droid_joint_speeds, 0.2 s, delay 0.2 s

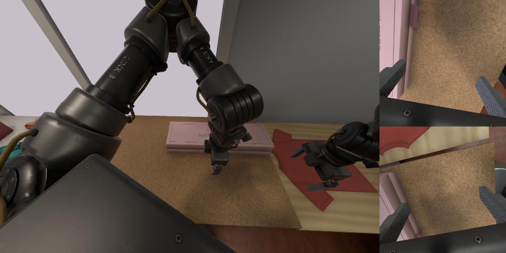R joints 113 32 -117 115 -66 8 -126, 498 -218 1013, 8 4 -100, -88 -47 -9, 110. L joints 118 3 -111 132 -66 5 153, 382 84 1022, 15 8 -99, -87 -46 -17, 110. Torso joints 767. Base. Head 30 47. Camera 119 40 1462, 59 34 -73, 50 -87 0

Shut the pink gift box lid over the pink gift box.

done
